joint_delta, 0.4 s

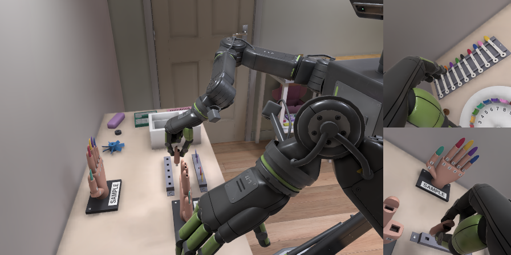R joints 103 36 -103 111 -127 78 -88, 536 -118 166, 12 0 -99, 98 -16 12, 5, tips 15 32 125, 16 58 126, 6 44 64, -10 41 57, -22 42 52. L joints 70 54 -35 110 63 -102 37, 495 298 271, 0 0 -100, -100 0 0, 96, tips 15 12 123, 21 -106 124, 4 -106 125, -13 -107 122, -28 -104 102. Torso joints 354. Base. Camera 569 554 609, -10 -87 -47, -99 13 -3

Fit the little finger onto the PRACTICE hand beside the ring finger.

R513400529477535560546495t502512497i502489496m500501499r499501499l500500500 L499500500501499500501500 B500500500
